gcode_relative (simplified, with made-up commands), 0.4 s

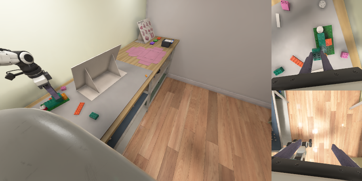R 330 -361 307, 0 0 -100, -16 -99 0, 128. L 236 690 96, 0 -1 -100, 25 97 -1, 30. Base. Head 30 46. Camera 140 40 564, 60 35 -72, 50 -87 0

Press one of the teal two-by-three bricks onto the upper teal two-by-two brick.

T2 G91 G1 X-2.0 Y27.8 Z-10.0 A-0.2 B0.2 C1.0 S0.0
